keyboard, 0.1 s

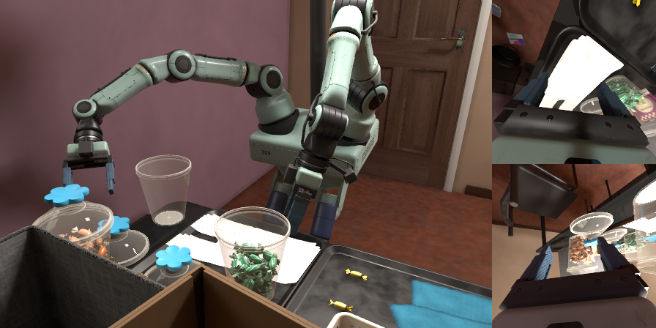R -383 424 851, 19 64 -74, 97 1 26, 86. L 93 447 743, -32 94 -14, -11 -18 -98, 94. Camera 522, 0 39 92, 100 1 0

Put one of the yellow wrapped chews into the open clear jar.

L> d17 r1 s14 e3 l3
